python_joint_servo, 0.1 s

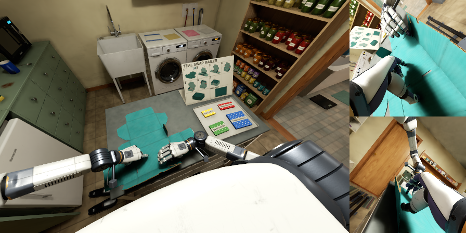R joints -4 37 -33 98 125 -60 -107, 305 -55 51, -3 77 -64, -3 64 77, 50, tips 11 15 125, 21 80 126, 4 80 126, -12 81 122, -27 83 109. L joints 67 45 -115 112 49 -23 -6, 388 85 14, 18 1 -98, -4 100 0, 68, tips 17 10 122, 16 -103 124, 6 -44 75, -10 -40 66, -22 -39 60. Torso joints 819. Base. Head -23 53. Camera 116 -29 683, 56 -23 -80, -39 -92 0
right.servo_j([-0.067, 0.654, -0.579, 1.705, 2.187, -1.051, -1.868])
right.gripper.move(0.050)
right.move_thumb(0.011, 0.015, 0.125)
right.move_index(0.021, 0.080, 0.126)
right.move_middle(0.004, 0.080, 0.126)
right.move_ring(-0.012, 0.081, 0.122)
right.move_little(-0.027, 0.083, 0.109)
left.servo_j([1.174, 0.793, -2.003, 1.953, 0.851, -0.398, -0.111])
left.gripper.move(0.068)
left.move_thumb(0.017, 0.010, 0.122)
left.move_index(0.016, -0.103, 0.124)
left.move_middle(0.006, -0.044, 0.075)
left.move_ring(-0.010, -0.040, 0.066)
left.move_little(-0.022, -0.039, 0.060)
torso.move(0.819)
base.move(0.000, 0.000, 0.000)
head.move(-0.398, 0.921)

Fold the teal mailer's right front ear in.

right.servo_j([-0.063, 0.655, -0.579, 1.703, 2.190, -1.055, -1.861])
right.gripper.move(0.051)
right.move_thumb(0.016, 0.015, 0.125)
right.move_middle(0.004, 0.080, 0.125)
right.move_little(-0.028, 0.083, 0.109)
left.servo_j([1.165, 0.780, -2.009, 1.934, 0.846, -0.417, -0.106])
left.gripper.move(0.053)
left.move_thumb(0.018, 0.008, 0.122)
left.move_index(0.018, -0.091, 0.127)
left.move_ring(-0.010, -0.040, 0.067)
left.move_little(-0.021, -0.039, 0.060)
torso.move(0.818)
head.move(-0.400, 0.920)
